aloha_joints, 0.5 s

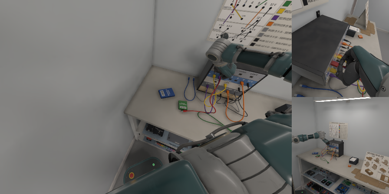R joints 0 99 -13 101 58 -94 156, 385 -608 213, 31 -27 -91, -69 -72 -3, 0, tips 18 39 106, 19 51 108, 6 45 63, -10 43 56, -22 42 51. Torso joints 721. Base. Camera 115 -29 632, 54 -22 -82, -37 -93 0
[-0.005, 1.719, -0.228, 1.770, 1.017, -1.648, 2.718, 0.00, 0.018, 0.039, 0.106, 0.019, 0.051, 0.108, 0.006, 0.045, 0.063, -0.010, 0.043, 0.056, -0.022, 0.042, 0.051, 0.721, 0.000, 0.000, 0.000]

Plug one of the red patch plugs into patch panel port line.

[-0.011, 1.713, -0.210, 1.762, 1.011, -1.658, 2.708, 0.16, 0.018, 0.026, 0.106, 0.017, 0.069, 0.108, 0.006, 0.043, 0.073, -0.010, 0.042, 0.064, -0.021, 0.039, 0.058, 0.721, 0.000, 0.000, 0.000]
